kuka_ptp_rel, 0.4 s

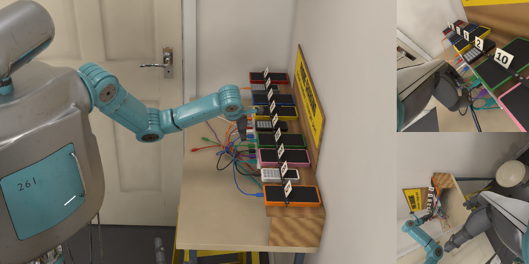R joints 55 7 -64 56 -60 63 -124, 433 125 200, -59 78 21, 35 48 -80, 96, tips 15 -12 123, 21 106 124, 4 106 125. L joints -6 36 48 103 2 -108 86, 222 682 151, 22 4 -97, 60 -79 11, 6, tips 18 -32 106, 18 -62 107, 6 -43 74. Torso joints 416. Base. Camera 986 -414 1072, -55 62 -56, 75 67 0

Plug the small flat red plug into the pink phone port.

R: PTP_REL {A1 0.05, A2 -0.14, A3 0.01, A4 -0.28, A5 0.03, A6 0.08, A7 -0.09}
L: PTP_REL {A1 -9.70, A2 -7.63, A3 4.78, A4 15.16, A5 -1.88, A6 4.49, A7 -1.88}
L: GRIP(6.0)
